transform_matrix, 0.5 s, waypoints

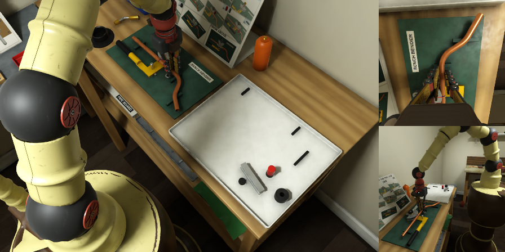R 594 235 44, -1 0 -100, -98 19 1, 14. Camera 68 -328 943, 36 35 -86, 61 -79 -7
matrix: -0.192 -0.981 -0.006 0.594 -0.981 0.192 0.001 0.235 0.000 0.006 -1.000 0.044; gripper: 0.014

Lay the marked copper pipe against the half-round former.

matrix: -0.195 -0.981 -0.005 0.596 -0.981 0.195 0.000 0.233 0.001 0.005 -1.000 0.045; gripper: 0.000
